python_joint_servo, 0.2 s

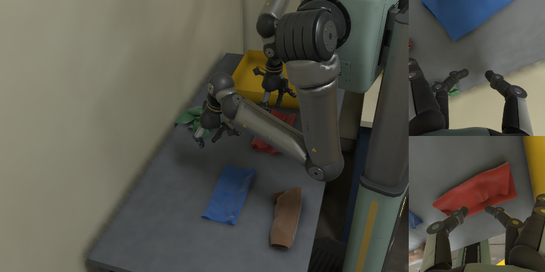R joints 88 28 -125 124 -60 -21 -80, 343 -141 105, 0 0 -100, -17 -98 0, 30, tips 0 -25 145, 23 102 130, 0 23 146, -23 100 132. L joints -16 -4 -2 130 -26 -100 -85, 407 178 138, 27 1 -96, 33 94 10, 31, tips 0 25 145, 23 -103 129, 0 -23 147, -23 -103 129. Torso joints 871. Base. Camera -265 1036 998, 50 -62 -61, -81 -58 -7
right.servo_j([1.540, 0.496, -2.189, 2.163, -1.039, -0.363, -1.390])
right.gripper.move(0.030)
right.move_thumb(0.000, -0.025, 0.145)
right.move_index(0.023, 0.102, 0.130)
right.move_middle(0.000, 0.023, 0.146)
right.move_ring(-0.023, 0.100, 0.132)
left.servo_j([-0.273, -0.065, -0.033, 2.273, -0.448, -1.742, -1.485])
left.gripper.move(0.031)
left.move_thumb(0.000, 0.025, 0.145)
left.move_index(0.023, -0.103, 0.129)
left.move_middle(0.000, -0.023, 0.147)
left.move_ring(-0.023, -0.103, 0.129)
torso.move(0.871)
base.move(0.000, 0.000, 0.000)

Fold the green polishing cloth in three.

right.servo_j([1.540, 0.480, -2.184, 2.161, -1.047, -0.362, -1.372])
right.move_ring(-0.023, 0.103, 0.128)
left.servo_j([-0.280, -0.076, -0.015, 2.275, -0.445, -1.735, -1.510])
left.move_thumb(0.000, 0.026, 0.145)
base.move(0.010, -0.023, -0.048)
